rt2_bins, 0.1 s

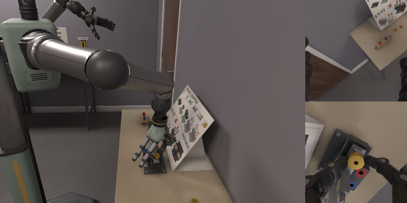R 428 -439 107, -4 -1 -100, -97 -22 4, 22, tips 0 -21 144, 23 102 130, 0 18 146, -23 100 132. L 449 308 528, 61 -56 -57, -79 -48 -38, 126, tips 0 76 145, 23 -74 147, 0 -74 147, -23 -74 147. Camera 77 -1025 657, 44 80 -41, 88 -47 3

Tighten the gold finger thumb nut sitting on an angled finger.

0 128 128 128 128 128 85 247 128 129 128 128 128 128 128 126 127 128 126 130 128 128 128 128 128 128 0 128 128 128 128 128 128 128 128 128 128 128 128
